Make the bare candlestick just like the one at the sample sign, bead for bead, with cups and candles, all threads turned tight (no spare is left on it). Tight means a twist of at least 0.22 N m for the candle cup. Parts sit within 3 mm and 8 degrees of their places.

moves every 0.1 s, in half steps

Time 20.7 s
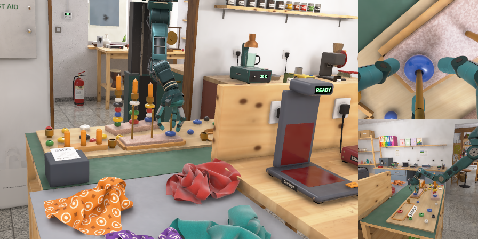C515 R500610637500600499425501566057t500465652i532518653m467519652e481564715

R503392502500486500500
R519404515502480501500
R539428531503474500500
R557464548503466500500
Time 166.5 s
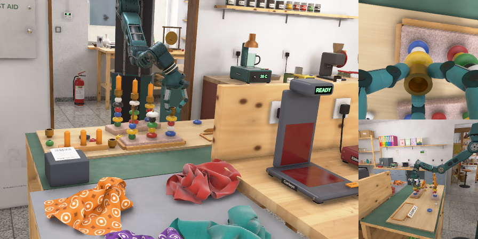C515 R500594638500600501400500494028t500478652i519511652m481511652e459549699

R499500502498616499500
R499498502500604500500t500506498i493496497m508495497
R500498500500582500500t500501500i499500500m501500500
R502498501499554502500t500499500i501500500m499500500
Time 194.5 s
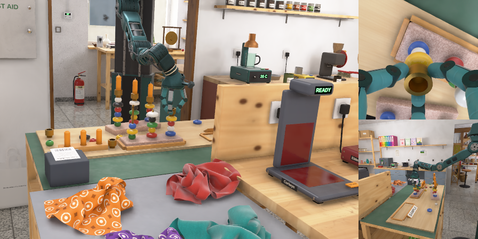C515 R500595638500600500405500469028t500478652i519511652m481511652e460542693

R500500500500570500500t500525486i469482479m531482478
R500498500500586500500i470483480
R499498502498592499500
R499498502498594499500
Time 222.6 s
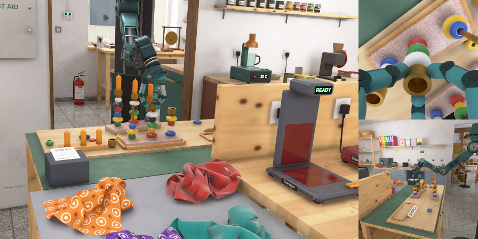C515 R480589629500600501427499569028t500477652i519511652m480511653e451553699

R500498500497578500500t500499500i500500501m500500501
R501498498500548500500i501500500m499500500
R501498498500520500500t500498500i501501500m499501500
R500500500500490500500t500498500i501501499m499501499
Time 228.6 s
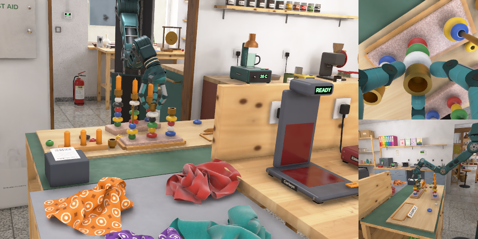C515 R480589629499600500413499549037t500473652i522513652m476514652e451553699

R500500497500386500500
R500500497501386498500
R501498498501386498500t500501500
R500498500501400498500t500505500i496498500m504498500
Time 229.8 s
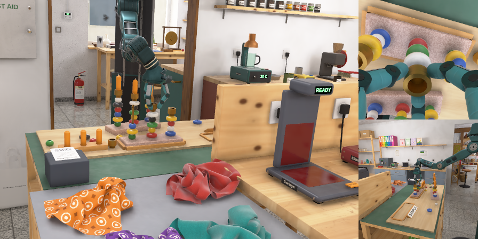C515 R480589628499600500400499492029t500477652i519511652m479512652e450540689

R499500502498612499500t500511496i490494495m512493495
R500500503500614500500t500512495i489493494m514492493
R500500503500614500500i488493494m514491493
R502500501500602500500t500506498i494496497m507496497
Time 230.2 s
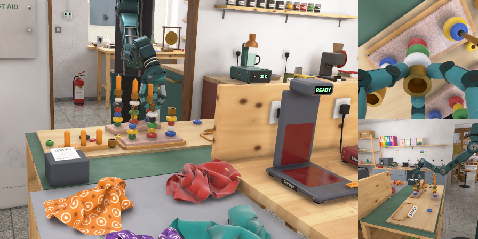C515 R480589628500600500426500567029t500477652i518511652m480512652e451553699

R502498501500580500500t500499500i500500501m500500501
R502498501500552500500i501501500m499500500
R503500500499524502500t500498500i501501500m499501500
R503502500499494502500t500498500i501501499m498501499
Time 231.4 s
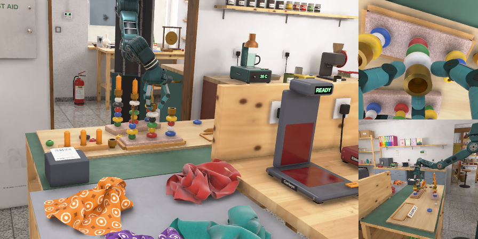C515 R480589628499600500404499471038t500473653i523513653m477514652e450540689

R500498500500420497500
R499500502500448500500t500505500i495497500m504498500
R499500502500476500500t500501500i495497500m499500500
Rt500505498i495497498m504497498
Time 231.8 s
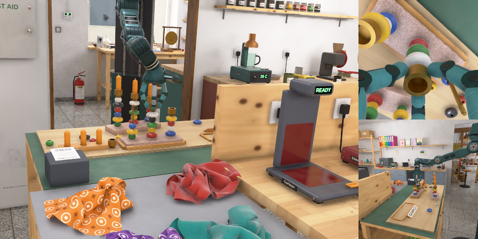C515 R480589628500600500418500443031t500476653i520512653m479512653e452526683

Rt500509496i490494495m510494496
Rt500509496
R500500500500514500500
R498500499500536500500m509495496
R497500500500562500500i490494495
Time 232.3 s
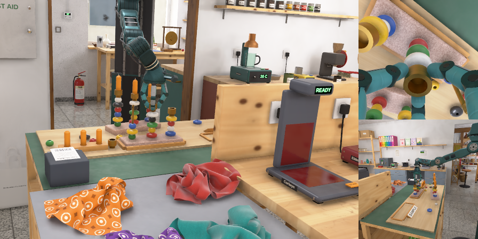C515 R480589628500600500412500453029t500477652i519511653m480512652e452531685

R499500502500588500500t500509496m510494495
R499500502500604500500t500510496i489493494m511493495
R499498502500612500500t500511495i488493493m512493494
R499498502500614500500t500512495i487492493m513492494
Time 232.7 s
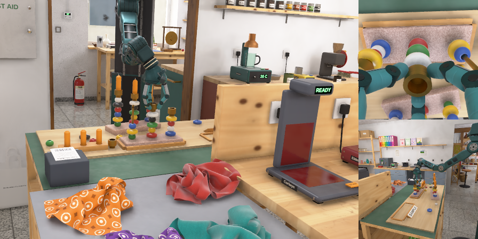C515 R480589628500600501402500521029t500477652i519511652m480512652e450547694

R500498500500614500500m512492494
R502498501497604500500t500506498i493496497m507496497
R502498501497582500500t500501500i499500500m501500500
R502498501500554500500t500499500i501500500m499500500
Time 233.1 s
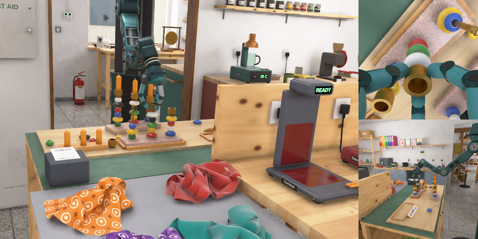C515 R480589628500600500441500581030t500476653i519511653m479512652e453555702

R501498498500526500500t500498500i501501500m499501500
R501500498500498500500t500498499i501501499m499501499
R502500501500468500500t500498500i501501500m499501500
R499500502502438501500t500498500i501501500m499501500
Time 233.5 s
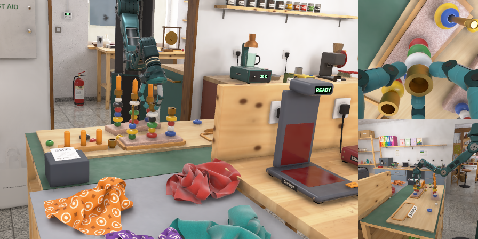C515 R481589628500600500443500582035t500474652i522512652m477513652e453555702

R499500502500410503500
R498500499500394500500i502501500
R498502499501388498500
R498500499501386498500
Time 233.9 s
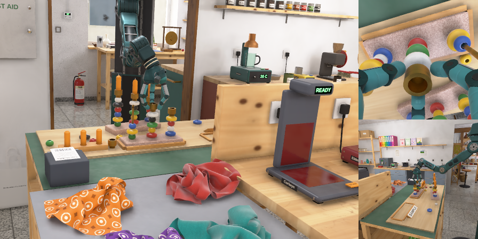C515 R480589629499600500406499534037t500473652i523513653m477514652e450548695

R501498498501384498500
R501498498500396497500t500505500i495497500m504498500
R500498500500418497500i495497500
R499500502500446500500t500505500i495497500m504498500
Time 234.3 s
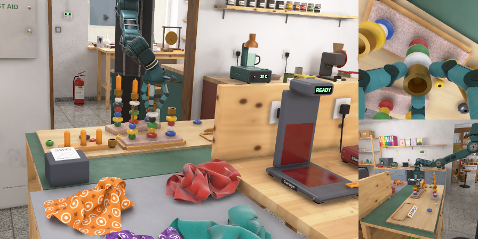C515 R480589628500600500412500453032t500476653i520512653m478512653e451531685

R500498500500474500500t500500499i498499500m500500499
R500500500500504500500t500505498i494497497m505497498
R498500499500532500500t500509496i489494494m511494495
R499500502500560500500t500512495i486492492m515491493
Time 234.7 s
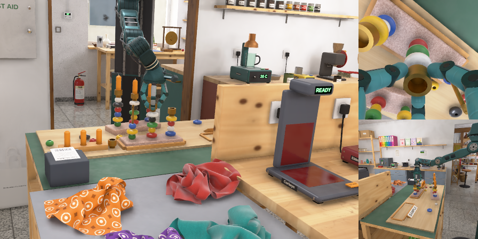C515 R480589628500600500413500451029t500476652i519511652m479512652e452530684

R499500502500586500500m514492494
R499500502500604500500i487493494
R499498502500612500500t500511496
R499498502500614500500
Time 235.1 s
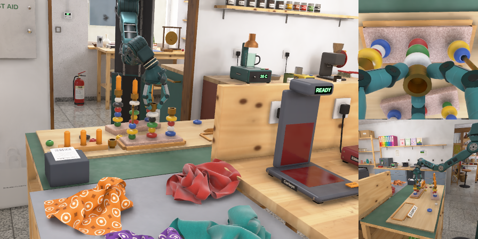C515 R480589628500600500402500519028t500477652i518511652m480512652e450547694

R500500503500614500500
R502500501500606500500t500507498i492496497m508495497
R502498501500584500500t500501500i499499500m501499500
R502498501499558502500t500499500i501500500m499500500
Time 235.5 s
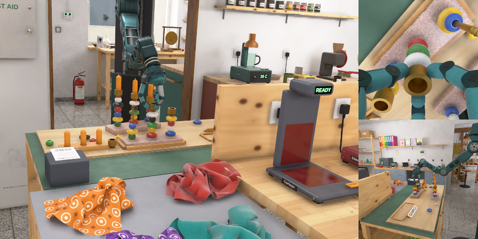C515 R480589628500600501435500576029t500477652i519511652m479512652e453555702

R503500500499528502500t500498499i501501499m499501499
R503500500500500500500t500498499i501501499m499501499
R500500500500470500500t500498500i501501500m499501500
R499500502500442500500i500500499m499501500
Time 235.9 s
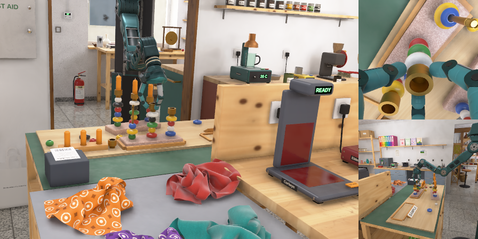C515 R481589628500600500447500585034t500474652i522512652m478513652e453555702

R499502502502414501500
R498500499500394500500i502501500
R498500499500386500500
R500500497501386498500t500499500
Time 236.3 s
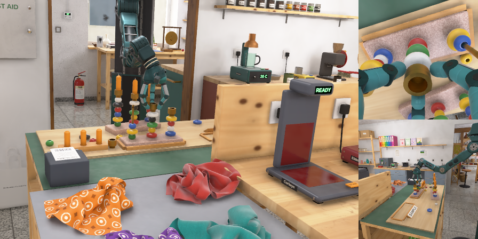C515 R480589629499600500403499526036t500474652i523513652m477513652e450549695

R501500498501386498500
R500498500501394498500t500504500i497498500m503498500
R500498500500416500500i496498500
R500498500500444500500t500505500i496498500m504498500
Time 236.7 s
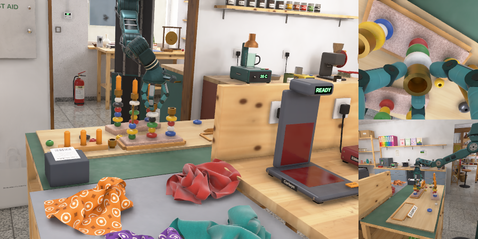C515 R480589628499600500411499454033t500475653i521512652m478513652e452531685

R499500502501472498500t500499500i496498500m499500500
R500500500500500500500t500502499i498499499m502499499
R498500499500530500500t500506498i493496497m507496497
R500502500500556500500t500509497i491495496m510494496
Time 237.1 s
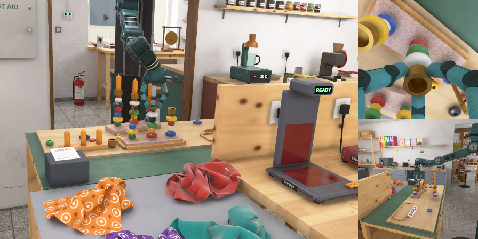C515 R481589628500600500415500447031t500476652i520511652m479512652e452530684

R499500502500584500500
R499500502500602500500t500509496i490494495m511493495
R499500502500610500500t500510495i489493494m512493494
R499500502500614500500t500511496i488493494m513492494
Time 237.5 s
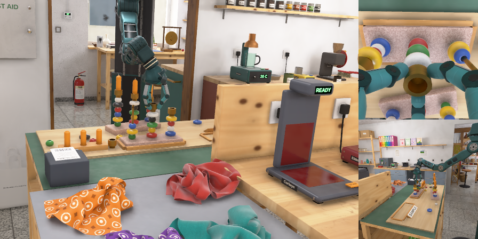C515 R480589628499600501401499516029t500477652i519511652m480512652e450547694

R499500502500616500500t500511496
R502498501497608500500t500507498i492495497m508495497
R502498501497586500500t500502499i498499499m502499499
R502500501498560499500t500499500i501500500m499500500
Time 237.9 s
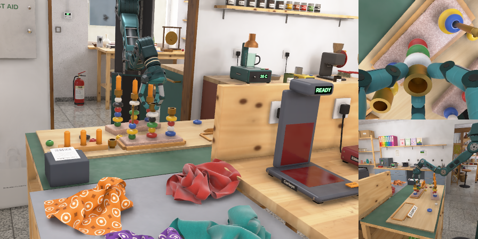C515 R480589628500600500439500579030t500477652i519511652m479512652e453555702

R503500500500532500500t500498500i501501500m499501500
Rt500498500i501501500m499501500
R500500500
Ri500500499
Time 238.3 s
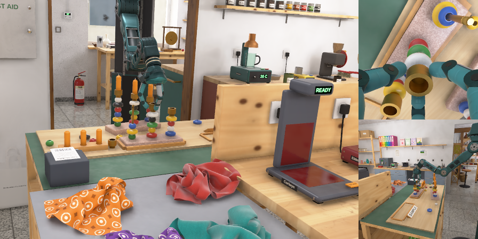C515 R480589628500600500451500587034t500474652i521512653m477513652e454556703

Ri500500499
R500500500500498500500
R500500500500482500500
R500500500500460500500
R499500502502432501500
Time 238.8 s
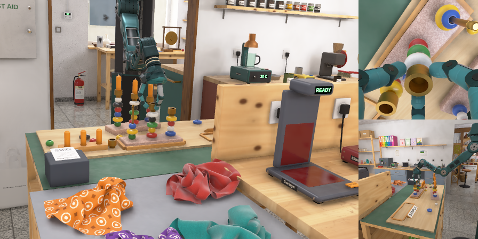C515 R480589628500600500440500580035t500474652i521512652m477513652e453555702

R499500502502406501500i501501501
R498500499501390498500t500499500i502501501m499500500
R500500497501386498500
R500498497501384498500t500499500
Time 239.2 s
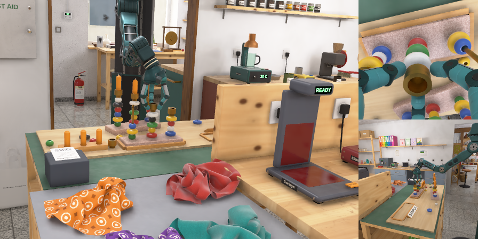C515 R480590629499600500402499518036t500473653i523513652m477513652e450547694

R501498498500386497500t500501500i499499500m501500500
R500498500500402497500t500505500i496497500m504498500
R500498500500426500500
R500498500500456500500t500502500i496497500m504498500
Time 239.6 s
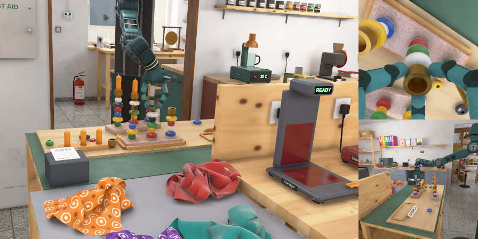C515 R480589628500600500413500450032t500476653i520512653m479512653e452530684

R499500502500482500500t500502499i498499499m502499499
R498500499500512500500t500506498i494496497m507496497
R500500500500540500500t500511496i489493494m512493494
R500500500500568500500t500512495i486492493m514492493
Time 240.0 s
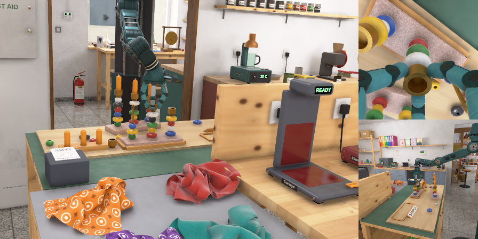C515 R480589628500600500411500454029t500477653i519511652m480512652e451531685

R499500502500592500500
R499500502500606500500
R499500502500612500500
R499500502500614500500
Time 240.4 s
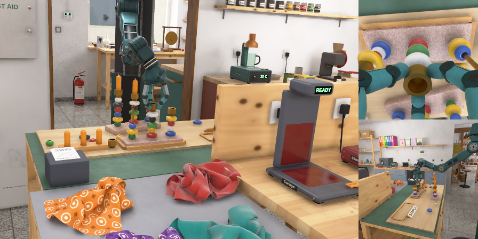C515 R480589628500600500403499524028t500477652i519511652m480511652e450548695

R500498500500616500500i488493494m512493494
R502498501500600500500t500505498i494497498m506496498
R502498501498578499500t500499500i500500501m501500500
R500498500497548500500i501500500m499500500
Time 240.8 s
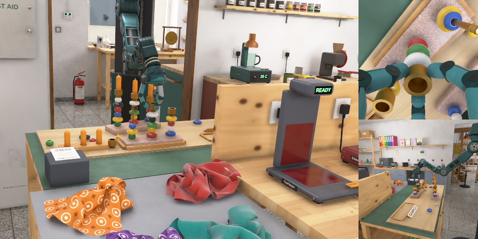C515 R480589628500600501438500579029t500477652i519511652m480512652e453555702

R501500498499520502500t500498500i501501500m499501500
R503502500502490501500t500498500i502501499m499501499
R502502501502464501500t500497500i502501499m498501499
R499500502500434500500t500498500
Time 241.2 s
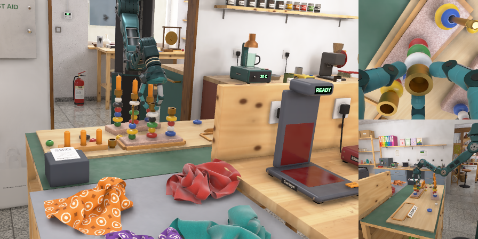C515 R480589628500600500441500581035t500474653i522512652m477513652e453555702

R497500500500406500500i501501500m499500500
R498500499500390500500
R500500500501386498500i501501501
R501500498501386498500
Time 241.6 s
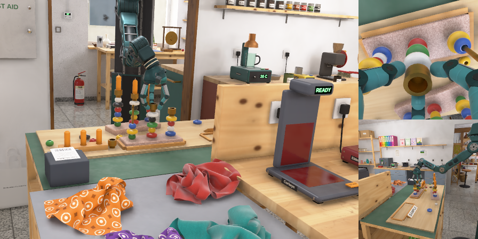C515 R480590629499600500402499520037t500473653i523513652m477514652e450548695

R500500497501386498500t500501500m499500500
R500498497500400500500t500505500i495497500m503498501
R500498500500422500500t500505500
R500500503500452500500t500505500i495497500m504498500
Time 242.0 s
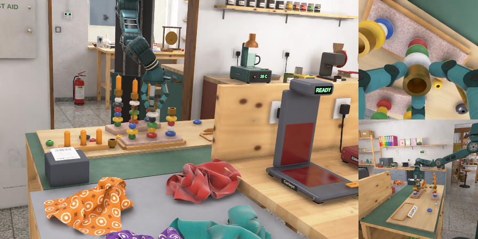C515 R480589628500600500410499456034t500475653i521512653m477513653e452530684

R499500502501480498500t500500499i495497500m501499500
R497500500500510500500t500504498i495497498m505497498
R498500499500536500500t500508497i490494495m510494496
R499500502500566500500t500510497i490494494m511494495
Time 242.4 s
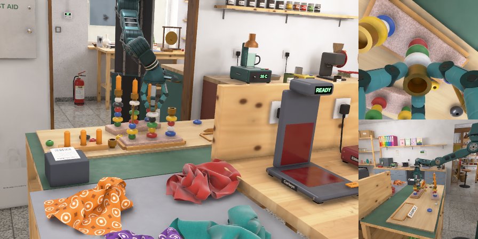C515 R480589628500600500414500449030t500476652i519511653m479512653e451531685

R499500502500590500500i489493494m511493495
R499500502500606500500t500510496
R499500502500612500500t500511495i487493493m513493494
R500500503500614500500t500512495i486492492m514492493
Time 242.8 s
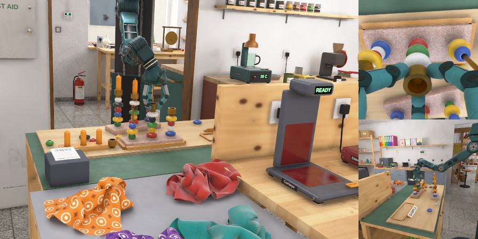C515 R480590628500600500401500513028t500477653i518511653m480512652e450548695

R500500503500614500500
R502498501500602500500t500506498i493496497m507496497
R502498501499580502500t500499500i500500501m500500501
R502498501499552502500i501500500m499501500
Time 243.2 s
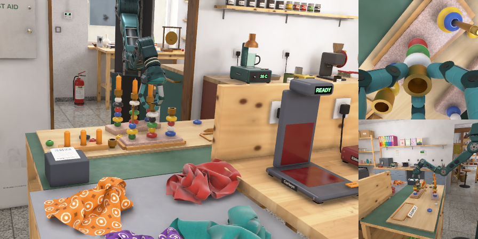C515 R480590628500600501442500581030t500477653i519511653m479512653e453555702

Rt500498500i501501500m499501500
R500500500500494500500t500498500i501501499m498501499
R500502500500466500500t500497500i502501500m498501500
R500502500500436500500t500498500i502501499m498501500
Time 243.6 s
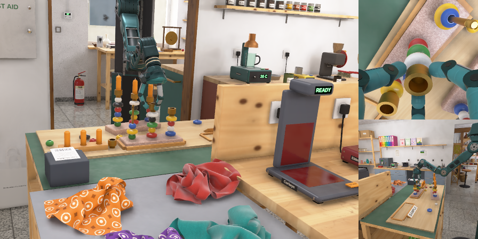C515 R480589628500600500442500581035t500474653i521512653m477513653e453555702

R500500500500408500500i503502500
R498498499500392500500
R498500499500388500500i501501500
R498500499501386498500
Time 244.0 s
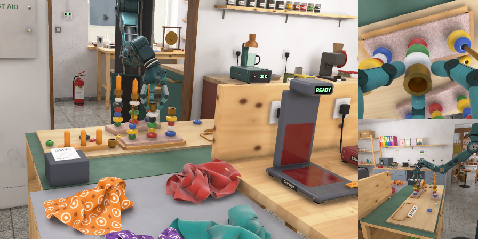C515 R480590629499600500405499532038t500473653i524514653m476514653e450548695

R501500498501384498500
R501498498501398498500t500505500i495497500m505497500
R500498500500420500500
R500498500500450500500t500505500i495497500m505497500
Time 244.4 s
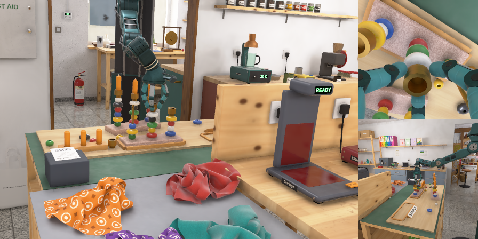C515 R480590628500600500412500452032t500475653i521512653m479512653e452531685

R499500502500478500500t500500499i495497500m501500500
R499500502500494500500t500504498i496498498m505497498
Rt500508497i491495495m510494495
Rt500510497i490494495m511493495
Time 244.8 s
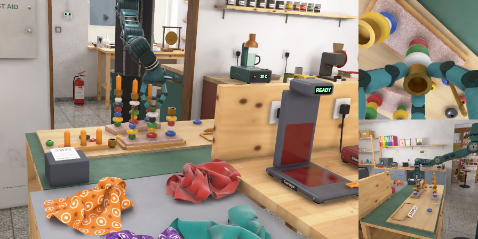C515 R480590628500600500418500443030t500476652i520511653m480512653e452526683

R500500500500514500500i490494495
R500500500500536500500t500508497
R498500499500562500500
R498500499500588500500
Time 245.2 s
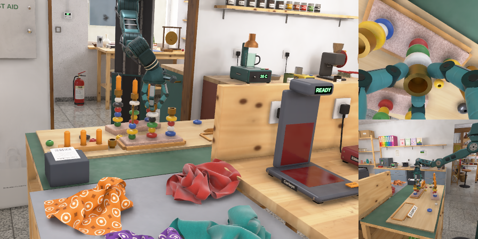C515 R480590628500600500407500464028t500477652i519511652m480511653e451535687

R500500500500604500500
R500500500500612500500t500509497i489494495m512493495
R500500500500614500500t500510496i488493494m513492494
R500500500499614502500t500511495i486492493m515492493
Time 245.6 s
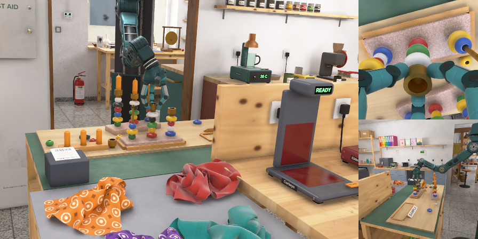C515 R480590628500600501409499541028t500477653i519511652m480511653e450550697

R500500500497604500500t500506498i492496497m508495497
R500498500498582499500t500501500i499500500m501500500
R500498500500554500500t500499500i501500500m499500500
R501500498500526500500t500498500i501501500m499501500
